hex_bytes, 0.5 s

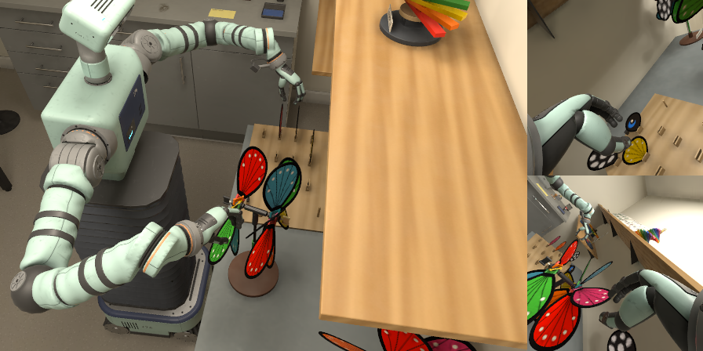R -43 746 496, 43 88 21, 55 -44 71, 26, tips 13 20 104, 20 59 106, 5 58 105. L 118 892 1110, 4 99 -14, -91 10 40, 26, tips 13 -20 104, 20 -58 105, 6 -58 105. Base. Camera 1994, 3 75 66, 100 -3 0

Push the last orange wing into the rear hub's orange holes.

801804801800800800AEA8008008008008008008008008002B68B8A7277A6ED5A9AE2800800800800800800800800800800800800
